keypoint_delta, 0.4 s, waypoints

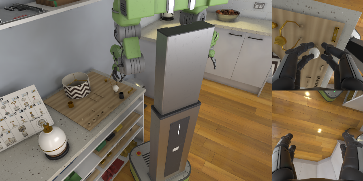R 554 796 1358, 0 100 0, -94 0 34, 126, tips 18 -74 147, 18 74 147, -18 74 147, -18 -74 147. L -158 850 1260, 0 100 -1, 90 0 -43, 17, tips 18 17 147, 18 -16 147, -18 -17 147, -18 17 147. Base. Camera 1734, -2 61 79, 100 3 0

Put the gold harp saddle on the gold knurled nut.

R500500500500500501500500501i500500500m500500500r500500500 L586573489502501496498501507t500500500i500500500m500500500r500500500 B500500500
